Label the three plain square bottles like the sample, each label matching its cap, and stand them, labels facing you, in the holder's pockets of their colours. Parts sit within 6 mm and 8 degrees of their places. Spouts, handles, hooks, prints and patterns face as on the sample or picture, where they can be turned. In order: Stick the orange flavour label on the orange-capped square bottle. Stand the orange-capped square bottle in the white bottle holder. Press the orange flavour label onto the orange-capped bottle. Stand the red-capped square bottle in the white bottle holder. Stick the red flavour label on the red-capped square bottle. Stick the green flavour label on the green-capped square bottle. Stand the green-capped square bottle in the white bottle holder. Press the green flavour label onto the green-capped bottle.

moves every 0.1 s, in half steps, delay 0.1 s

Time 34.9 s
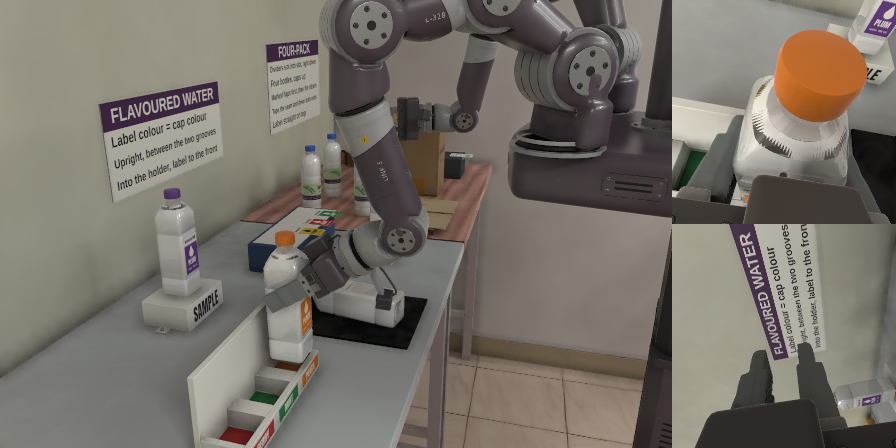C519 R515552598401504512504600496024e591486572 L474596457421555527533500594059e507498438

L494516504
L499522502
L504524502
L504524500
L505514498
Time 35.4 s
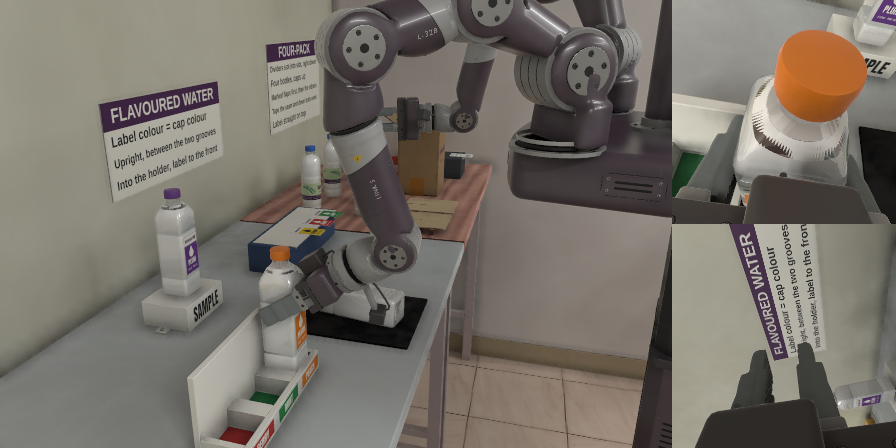C519 R515552598401504512504600496024e591486572 L472604458421554528533501594059e506505439

L505506498
hold
L504500502499500502514
hold
hold
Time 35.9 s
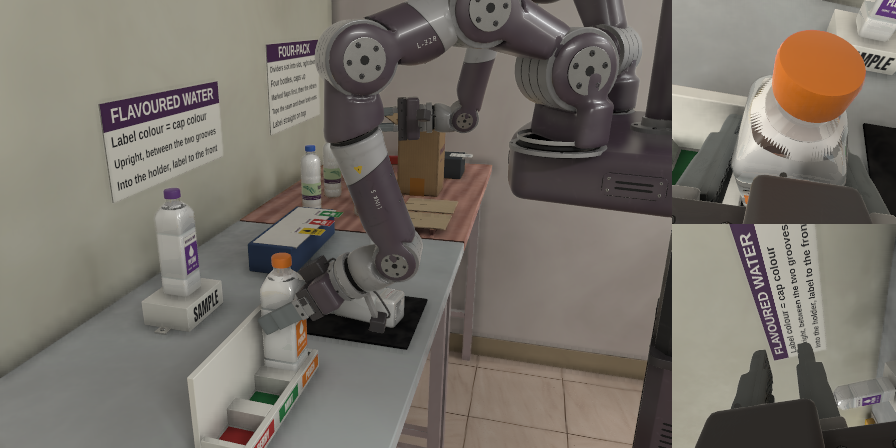C519 R515551598401504512503600496024e591486572 L472605458420554527533501594073e506507439

hold
hold
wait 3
L508484497
L516468495
L531446491
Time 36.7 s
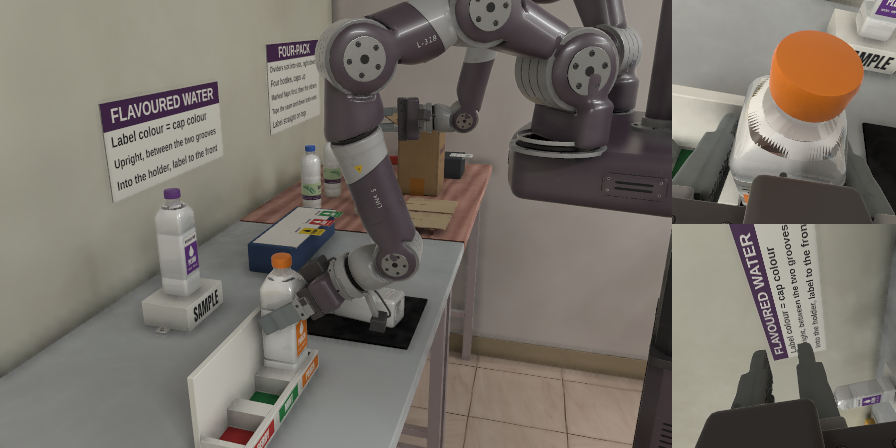C519 R515552598401504512504600496024e591486572 L473603458420554527533501594073e506504438

L541428490
L550426499500502500500
L554438517500502500515
L553460545498502499500
L552482574496504498500
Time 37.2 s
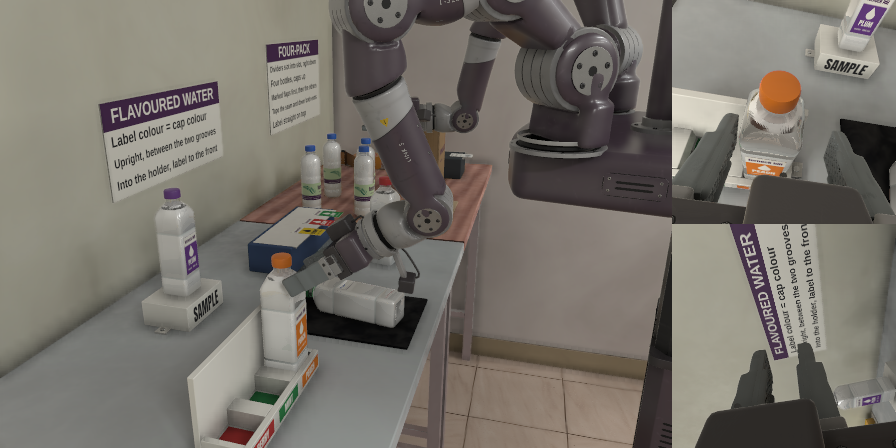C519 R515551598401504512503600496024e591486572 L486586459421555527534502594073e511489440

L548498592496504498500
L541506600496504498500
L539508600496506498500
L542510598496506498500
L545510597498504499500
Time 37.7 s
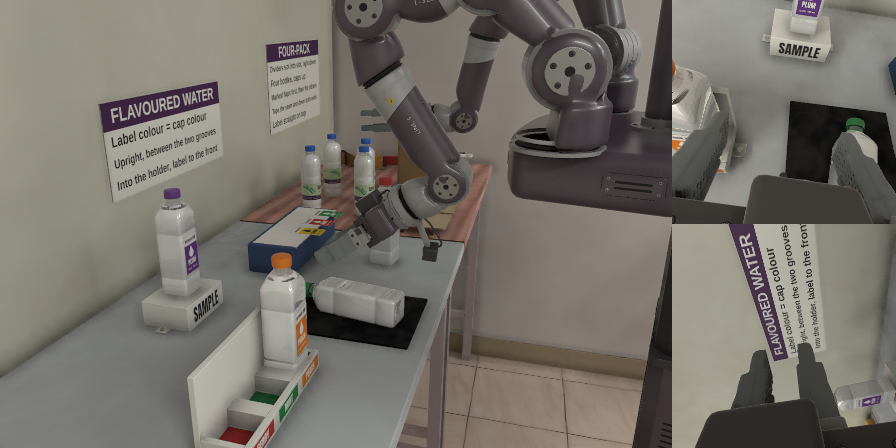C519 R515552598401504512504600496024e591486572 L497587485423558529538504593088e517492483

L547508598498504499500
L548506596498504499500
L548508594500506500500e607496599
L550508595502506501500e603496580
L550506595502506501500e602494559
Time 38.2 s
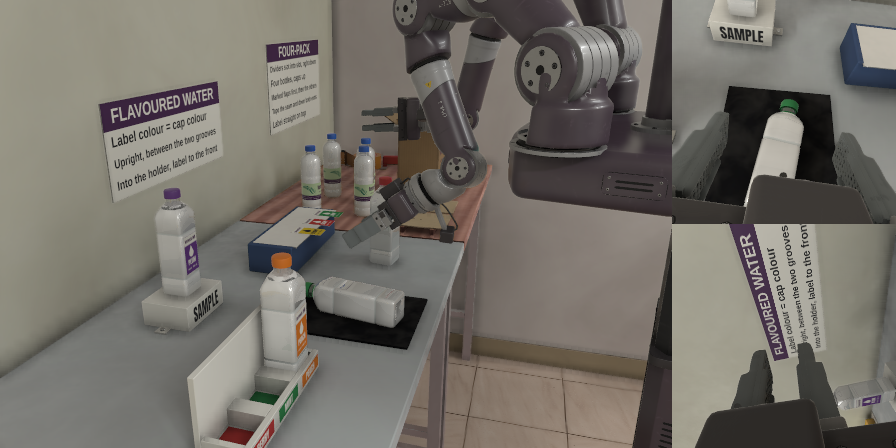C519 R515551598401504512503600496024e591486572 L510590512425558531541504591088e546492515

L551506593502506501500e594494545
L551504593502506501500
L551504593504504502500
L551504593504504505500
L550504591504506505500
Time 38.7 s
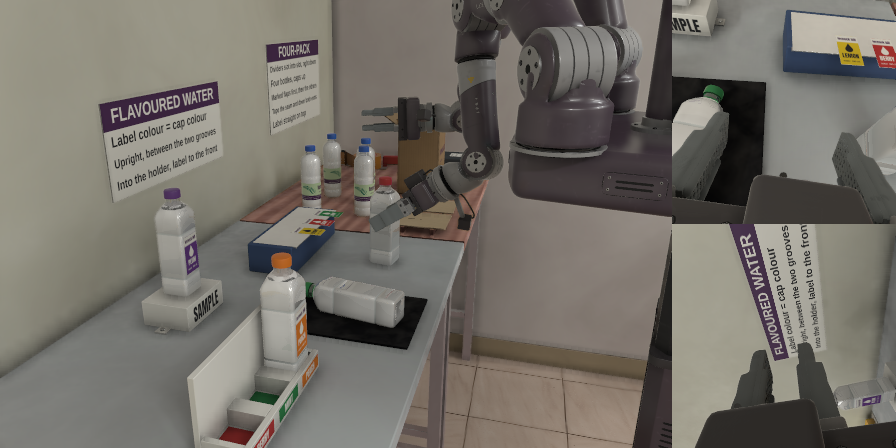C519 R515552598401504512503600496024e591486572 L525592539425555535544503590088e570492525

L550504591505506503500
L549504588505506503500
L546502582504506505500
L534500560504504505500
L522500536
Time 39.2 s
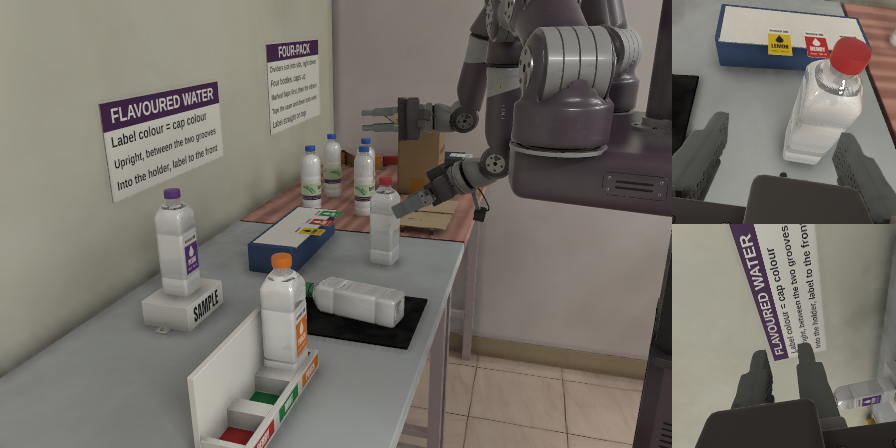C519 R515552598401504512503600496024e591486571 L539593564424551541548501588088e583496528

L511498514502502501500
L502498501
hold
hold
hold
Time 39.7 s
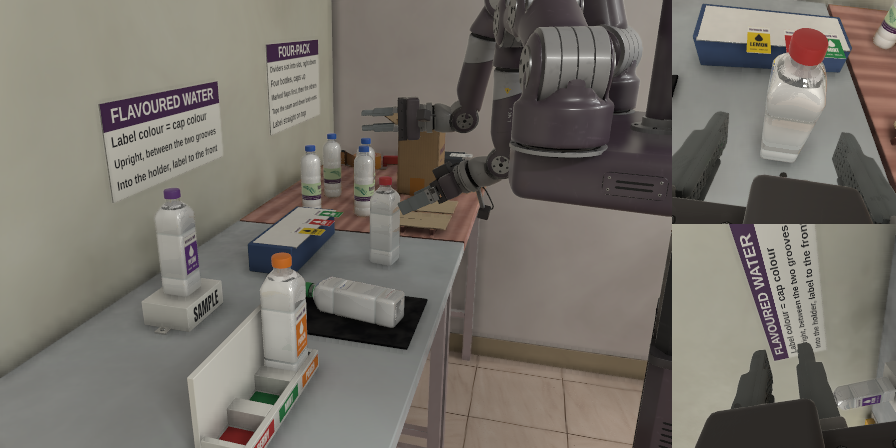C519 R515552598401504512503600496024e591486571 L541593567424550542549500587088e584497529

hold
L500498496
L499498493
hold
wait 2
L495504504
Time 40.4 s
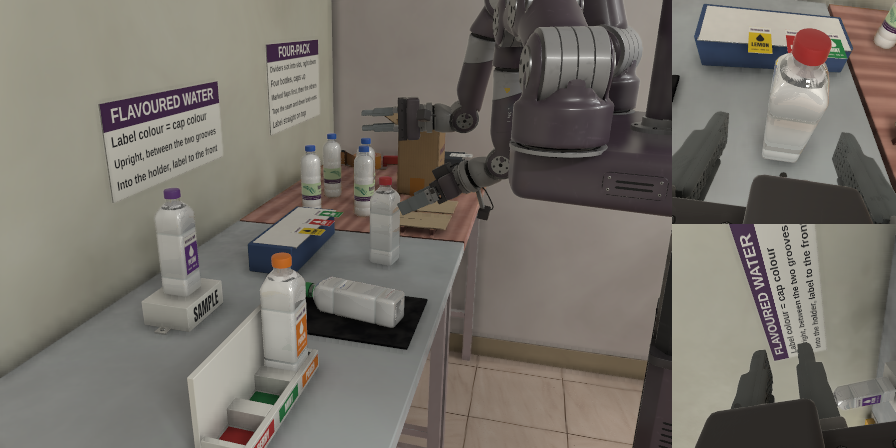C519 R515552598401504512503600496024e591486571 L541593567424550542549500587088e583497528

L487512512503498499500
L475520523
L464528531500498500500
L455532531500498500500
L454532528
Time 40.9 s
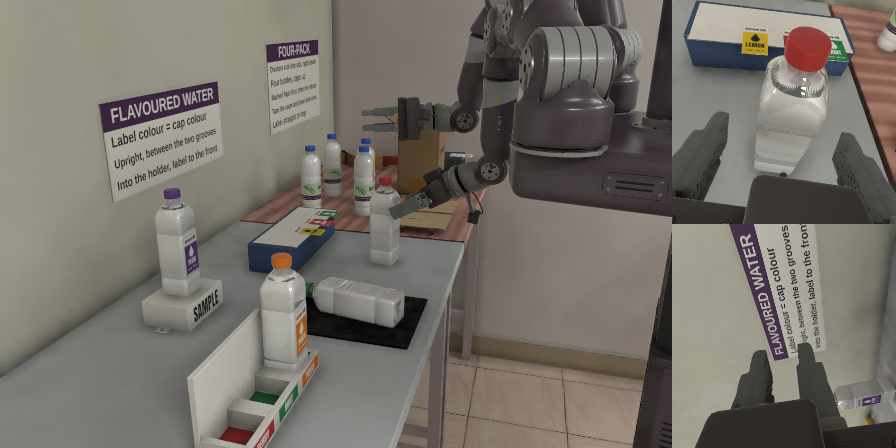C519 R515552598401504512504600496024e591486571 L534599573423550541547500588088e577505531

L459528524
L467522517
L478512509
L489506503
hold
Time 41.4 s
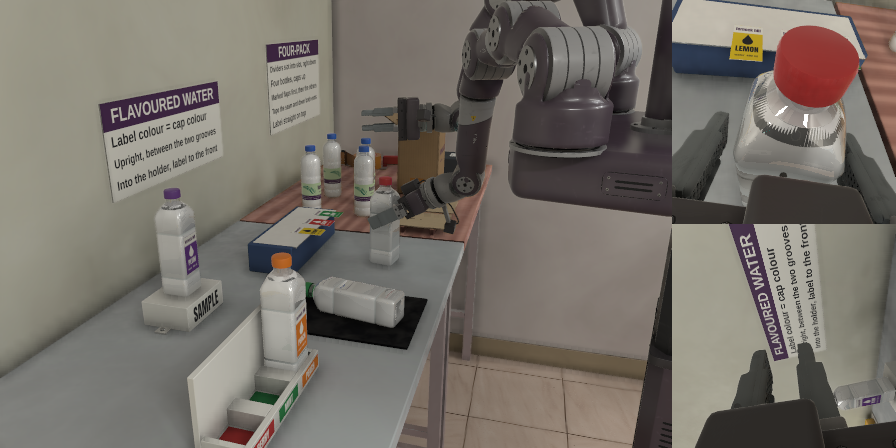C519 R515552598401504512504600496024e591486571 L524605579423550541547500588088e571512531

hold
L499498497500500500494
L499498497
L502498496500500500494
L502498496
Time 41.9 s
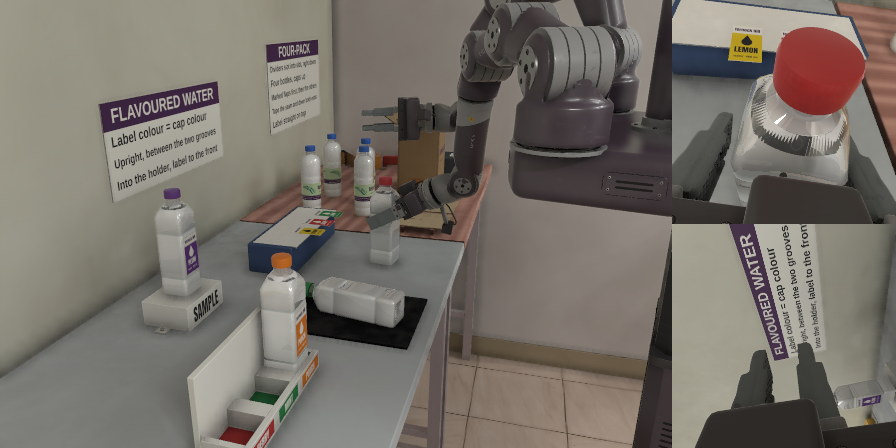C519 R515552598401504512503600496024e591486571 L524606579423550541547500588076e570512531

L501498498500500500494
hold
L500498496500500500494
L500498496
L501498498503500499494
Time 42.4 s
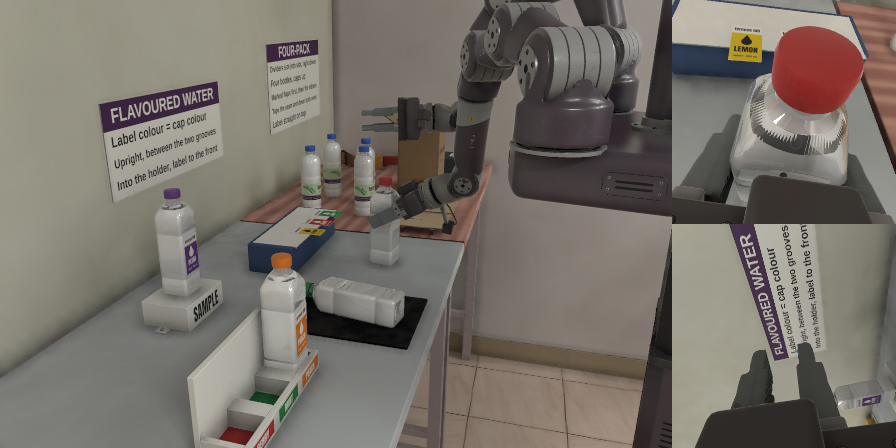C519 R515552598401504512503600496024e591486571 L524606579423550541547500588064e570512531

L501498498
L501498498500500500494
hold
L502498496500500500494
hold
hold
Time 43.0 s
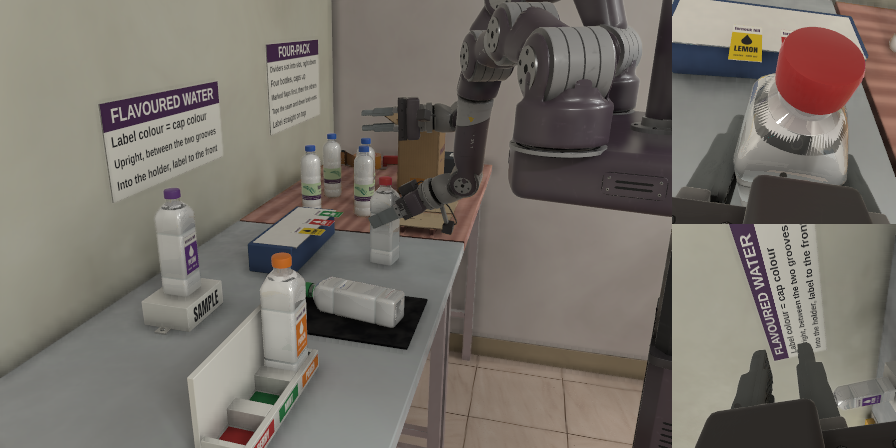C519 R515552598401504512503600496024e591486571 L524606579424550541547499588059e570512531

hold
R505512498500498500500 L499490497
R509530500500496500500 L496480494498500499500
R512556499500494500500 L482468486496498494500
R511580497500494500500 L464464473496498487500
R505592491502498501500 L444466456494496477500
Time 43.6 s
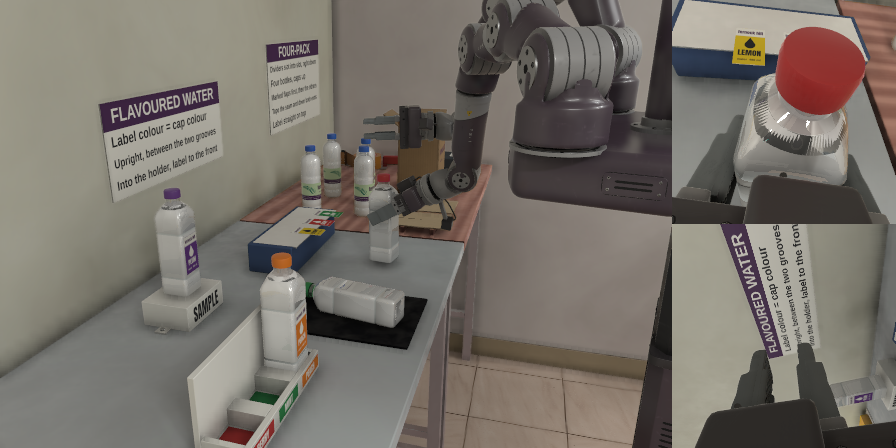C519 R517562599400504508504600496024e590497577 L522602577426554539547500588059e566504530

R494598486502504501500 L430474444494494472500
R481598479502512501500 L426482438496492469500
R473594477504520500500 L429484437499492466500
R464582477504526500500 L434484440506492467500
R462568478504528502500 L438484441509490469500
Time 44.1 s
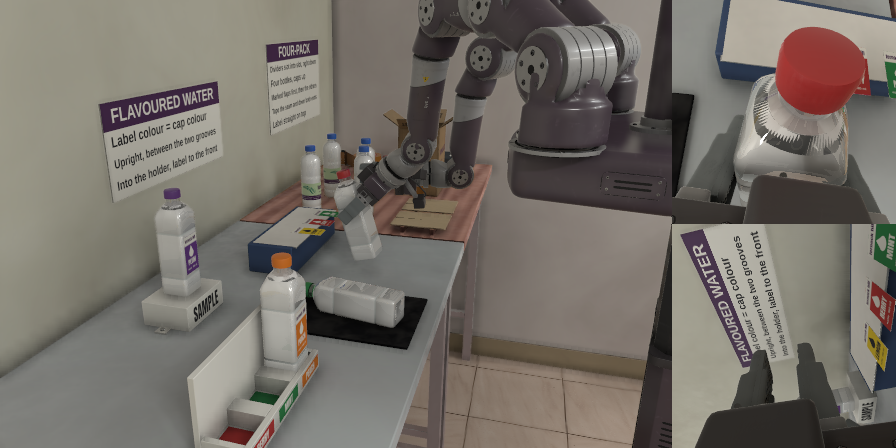C519 R512588595402502518502600498024e581522572 L503598562444576534541489591059e543488518

R472548481504522502500 L441484443511490470500
R484526487502516501500 L444484447510490471500
R493510492 L444484442504488475500
L438482437496486478500
L432482431489484478500
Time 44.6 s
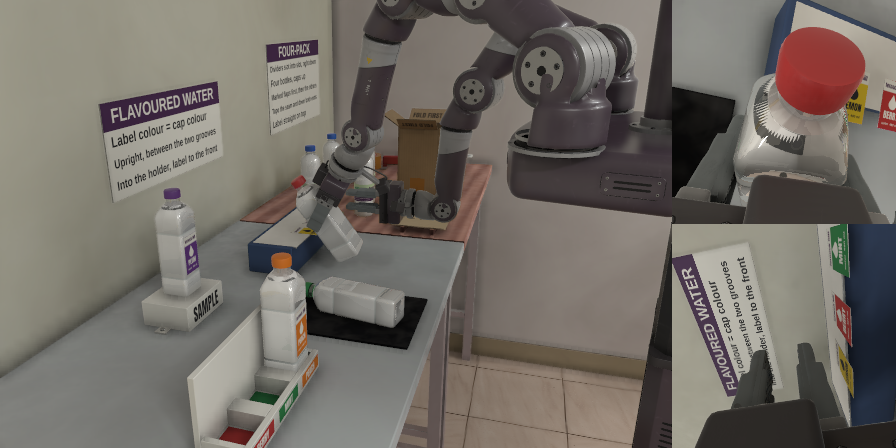C519 R506598592405500532500600500024e576531565 L486595547464587534526475593059e527483503

L427482427483482480500
L429482428480484481500
L434482435482484482500
L452484453489488486500
L473486473493494492500
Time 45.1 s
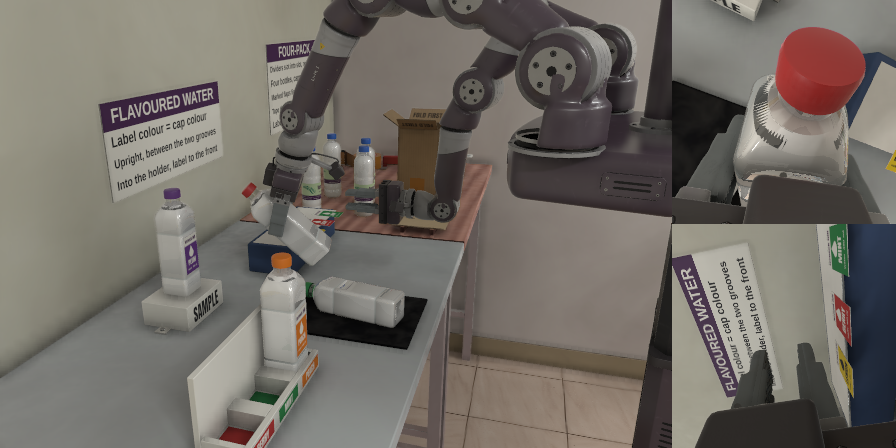C519 R506598592405500532500600500024e576531565 L467592528478596515508487599059e517484493

L490490488
L501492498500498500500
hold
hold
hold
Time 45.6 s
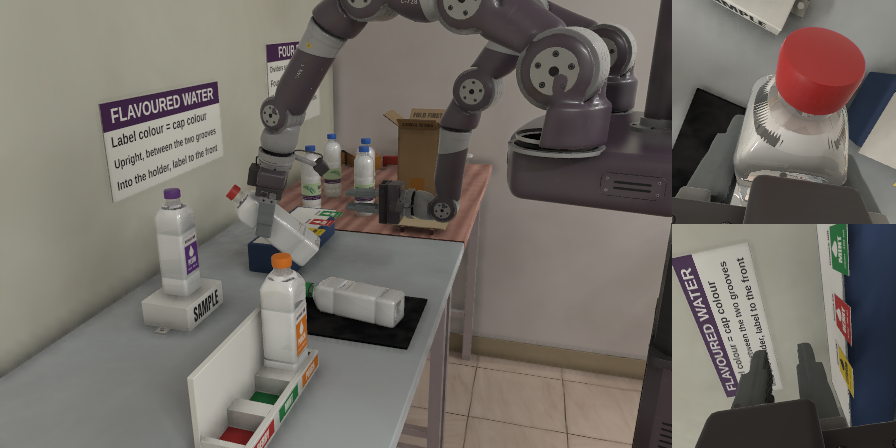C519 R506598592405500532500600500024e576531564 L464591526480597512506489599059e516485493

hold
L504494502501500498500
R501498498 L505494503
hold
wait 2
R498506499
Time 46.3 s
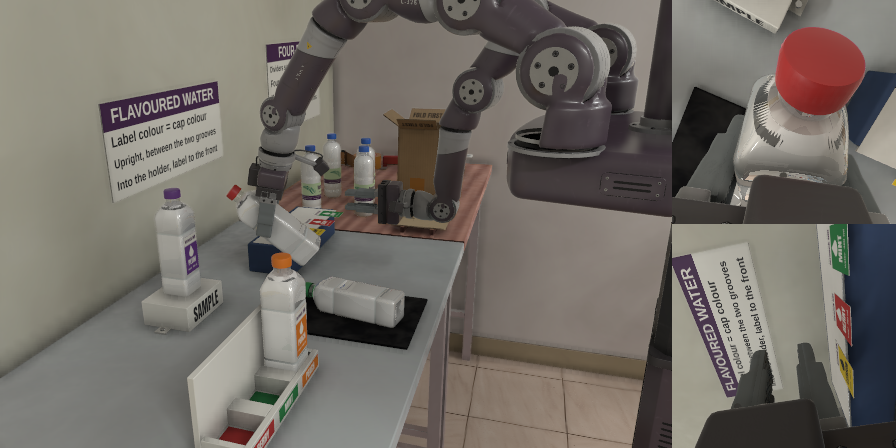C519 R505598592405500532500600500024e576531564 L464592527481597512506489599059e516485493

R495520502
R488538505
R479552510502502501500
R475554510
R475548510
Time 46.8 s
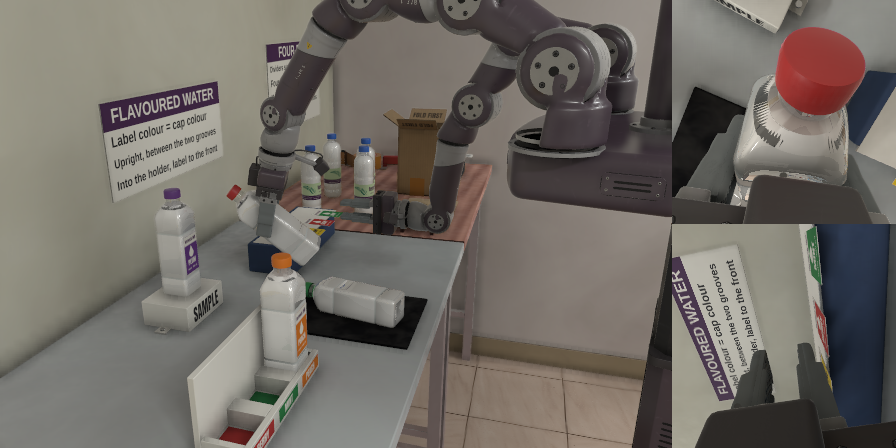C519 R501608594405499533499600501024e575545563 L464592527480597512506489599059e516485493

R472530511
R470512510
R477502506
R487498504
hold
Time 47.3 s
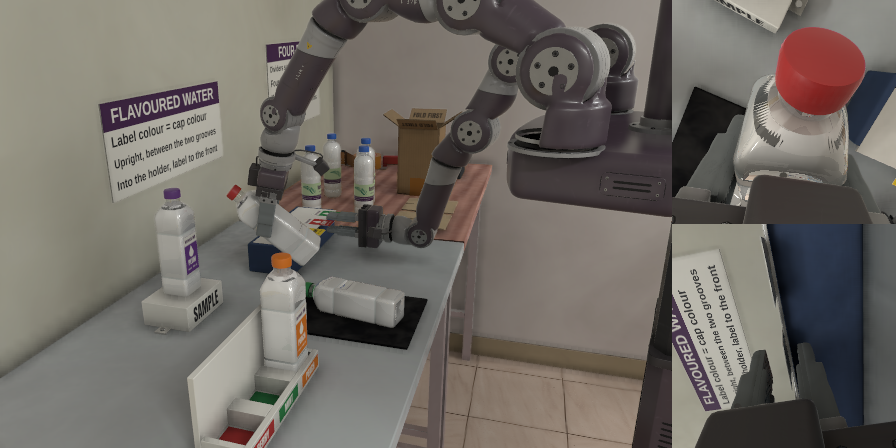C519 R493614597406499533499600501024e575552563 L464592527481597512506489599059e516485493

hold
R503498499
R503498499500500500494
hold
R503496499500500500494
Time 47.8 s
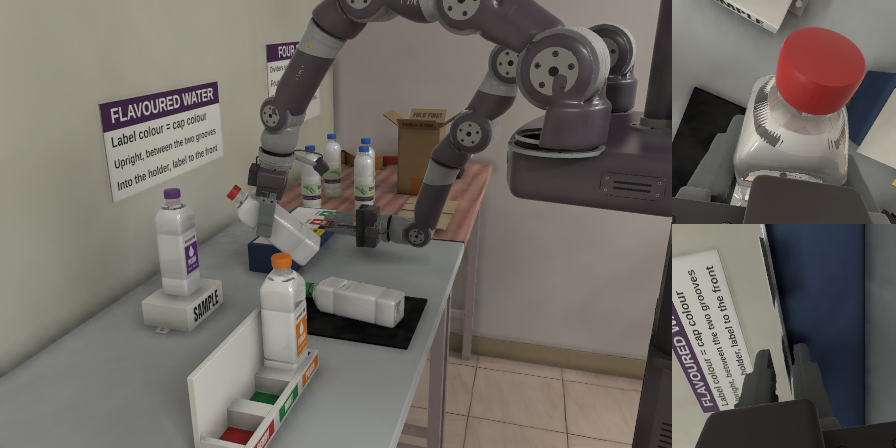C519 R493614597406500533500600501018e575552563 L464592527481597512506489599059e516485493

hold
R503496499500500500496
hold
R503498499500500500497
hold
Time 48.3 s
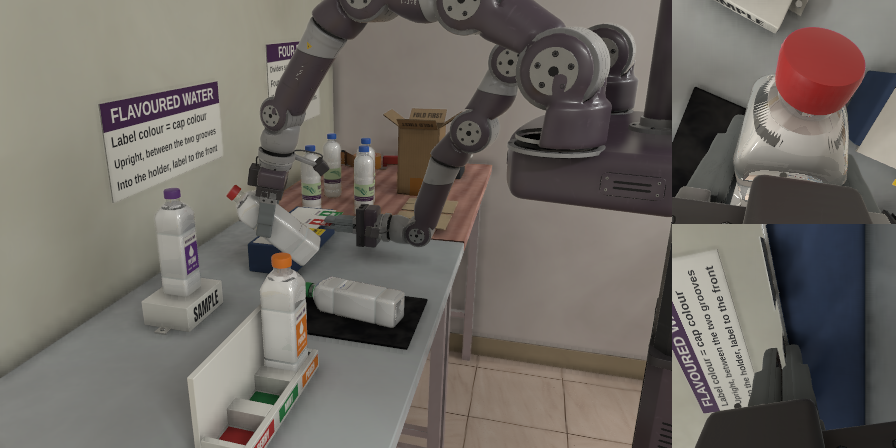C519 R493614597406500533500600500000e575552563 L464592527481597512506489599059e516485493

hold
hold
R503492499
R504486497
R506476492
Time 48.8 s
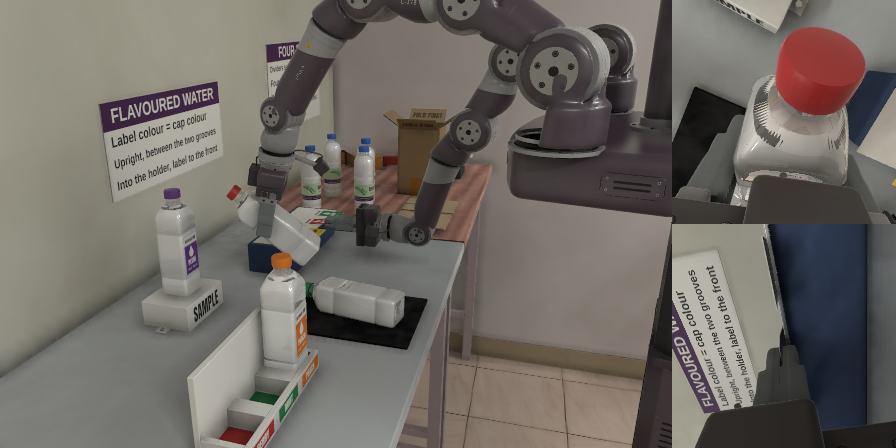C519 R493613597406500533500600500000e574550563 L464592527481597512506489599059e516485493

R512464481501498503500
R517452457503498504500
R518450435504496505500
R514450420505494507500
R514450411505494507500
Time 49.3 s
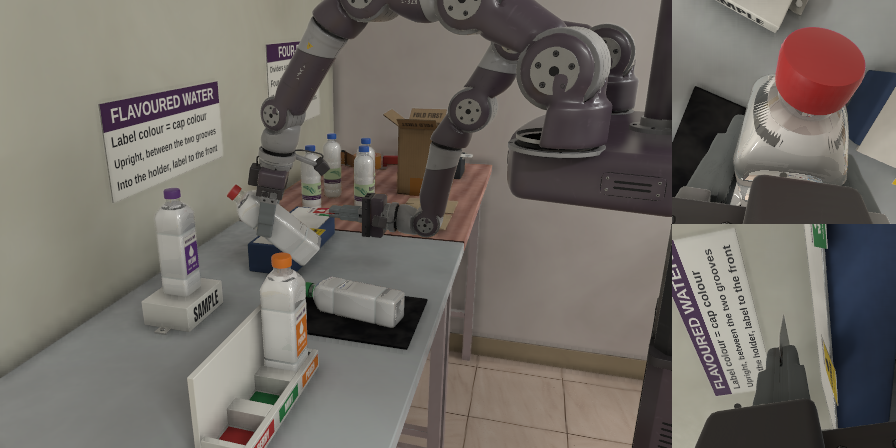C519 R496602584405497530497600502000e572538557 L464591527480597512506489599059e516485493

R513448408507492504500
R514446406505490503500
R514448406506490501500e501452445 Le500502500
R512450405505490498500
R507456403504488497500
